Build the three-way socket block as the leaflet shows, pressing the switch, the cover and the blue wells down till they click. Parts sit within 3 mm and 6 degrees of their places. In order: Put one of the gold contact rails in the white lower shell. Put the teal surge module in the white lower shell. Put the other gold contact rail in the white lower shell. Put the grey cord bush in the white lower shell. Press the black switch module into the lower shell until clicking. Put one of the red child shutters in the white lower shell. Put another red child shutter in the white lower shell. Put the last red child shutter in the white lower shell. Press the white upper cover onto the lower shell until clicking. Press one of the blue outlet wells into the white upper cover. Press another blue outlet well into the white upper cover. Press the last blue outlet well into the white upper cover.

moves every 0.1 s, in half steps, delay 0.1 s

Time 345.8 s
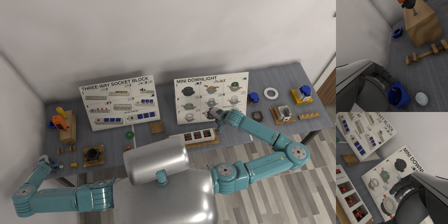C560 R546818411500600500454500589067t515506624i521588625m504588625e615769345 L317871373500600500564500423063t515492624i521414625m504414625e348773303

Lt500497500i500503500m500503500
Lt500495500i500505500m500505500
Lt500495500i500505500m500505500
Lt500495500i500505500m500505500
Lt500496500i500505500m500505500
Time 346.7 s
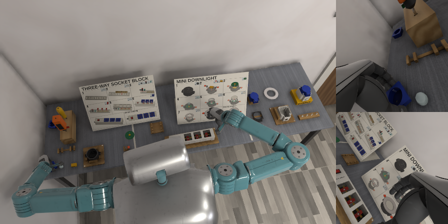C560 R546818411500600500454500589067t515506624i521588625m504588625e615769345 L317871372500600500564500423045t515484624i521424625m504424625e348773303

Lt500495499i500502499m500500499
Lt500489499i500505499m500502499
Lt501486498i500508499m500504499
L500494500500502500500
L500460500500504500500t501487498i499510499m500506499
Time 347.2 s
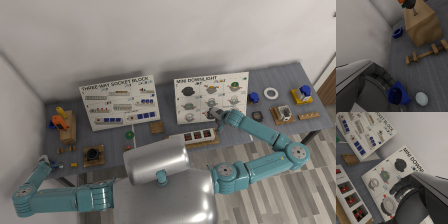C560 R546818411500600500454500589067t515506624i521588625m504588625e615769345 L317871372500600500564500423043t515483624i521425625m504424625e348773303

L506424502500508500500
L530404506500520500500
L556404510501530498500i500509498
L584424515501534498500
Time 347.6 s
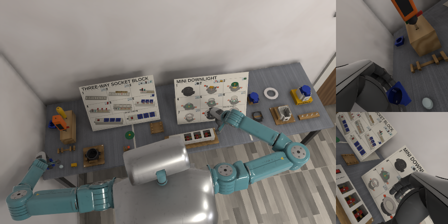C560 R546818411500600500454500589067t515506624i521588625m504588625e615769345 L319857373500600500557500418042t515483624i521426626m504425625e348764298

L607448521500536500500
L618468524500536500500
L620484525499534497500
L620494525499534497500
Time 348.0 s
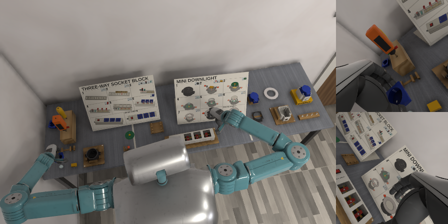C560 R546818411500600500454500589067t515506624i521588625m504588625e615769345 L340844377499600500534501406042t515483624i521426625m504425625e350755294

L622498526500534500500
L623500524500534500500
L622500526501534498500
L622500526501534498500
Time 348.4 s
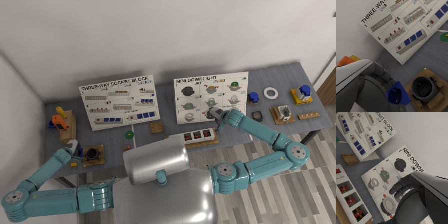C560 R546818411500600500454500589067t515506624i521588625m504588625e615769345 L364843381499600500513500401042t515483624i521426625m504425625e349760297

L622500526501536498500
L620500525501536498500
L621500523500534500500
L623500524500534500500e516580573
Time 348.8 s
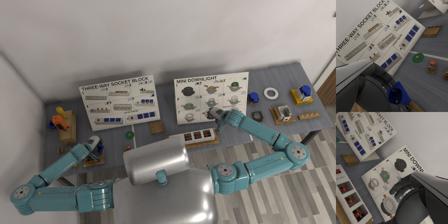C560 R546818411500600500454500589067t515506624i521588625m504588625e615769345 L393843387500600500483500401042t515483624i521426625m504425625e348774306

L622500526501534498500
L622500526501534498500
L620500525500534500500
L620500525500534500500
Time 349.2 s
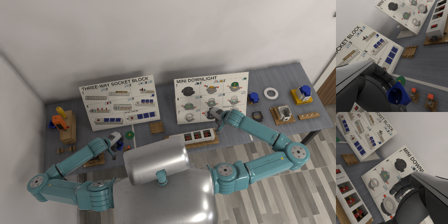C560 R546818411500600500454500589067t515506624i521588625m504588625e615769345 L420843392500600500459500409042t515483624i521426625m504425625e354791323

L622500526500534500500
L623500524500534500500e570538595
L623498524501534498500
L622498526501534498500
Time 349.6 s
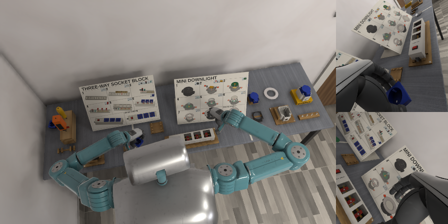C560 R546818411500600500454500589067t515506624i521588625m504588625e615769345 L447843397500600500437500422042t515483624i521426625m504425625e368803343

L622500526501534498500
L620500525503534499500
L621500523502534501500
L623502524500534500500
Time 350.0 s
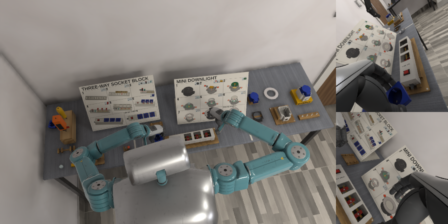C560 R546818411500600500454500589067t515506624i521588625m504588625e615769345 L473843402500600500419500441042t515483624i521426625m504425625e387807360

L622506526501534498500
L618514524501534498500
L613524523501534498500
L587540518501530498500
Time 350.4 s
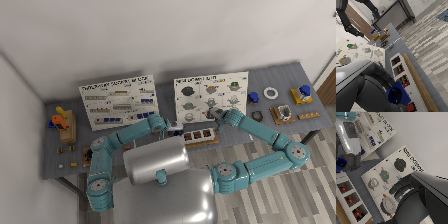C560 R546818411500600500454500589067t515506624i521588625m504588625e615769345 L499845407500600500407500464042t515483624i521426625m504425625e411805371

L557548513503522499500e563494506
L527534507503512499500e530494504
L508512503
hold
